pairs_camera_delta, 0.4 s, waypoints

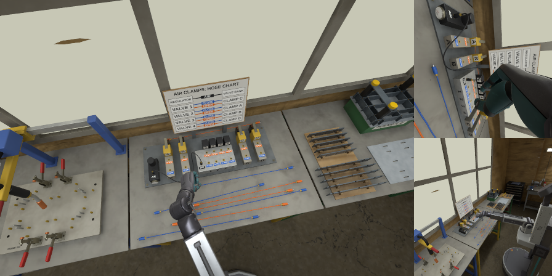R -48 208 981, 57 9 82, -49 -76 43, 6, tips 15 30 122, 15 65 123, 6 36 87, -9 32 78, -19 32 70. Base. Camera 1165, -2 -47 -88

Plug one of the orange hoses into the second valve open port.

position x=+153 y=+8 z=+10 rotation rx=+1.2 ry=+5.5 rz=+4.5 grip=-1 thumb thumb_x=+0 thumb_y=+0 thumb_z=+0 index index_x=+0 index_y=+0 index_z=+0 middle middle_x=+0 middle_y=+0 middle_z=+0 ring ring_x=+0 ring_y=+0 ring_z=-1 little little_x=+0 little_y=+0 little_z=+1 | base forward=+0 left=+0 turn_left=+0.0
